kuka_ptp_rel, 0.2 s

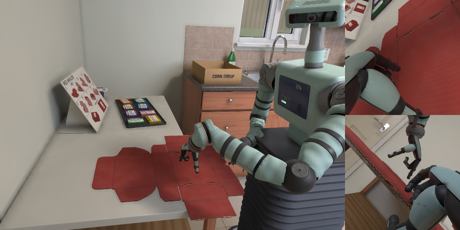R joints -2 26 -57 124 -46 -53 81, 334 -30 793, 61 21 -77, 72 25 64, 28, tips 13 11 91, 13 68 91, 5 36 63. L joints 54 33 -43 90 86 -79 9, 521 45 842, -3 2 -100, -43 90 3, 61, tips 13 10 103, 12 -89 104, 5 -36 62. Torso joints 229. Base. Camera 748 828 1359, -18 -91 -36, -98 18 5

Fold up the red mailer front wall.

R: PTP_REL {A1 -0.05, A2 -0.01, A3 -0.06, A4 0.05, A5 -0.11, A6 -0.04, A7 0.01}
R: GRIP(28.4)
L: PTP_REL {A1 2.33, A2 -4.79, A3 -0.36, A4 -8.83, A5 2.83, A6 1.56, A7 -11.78}
L: GRIP(60.2)
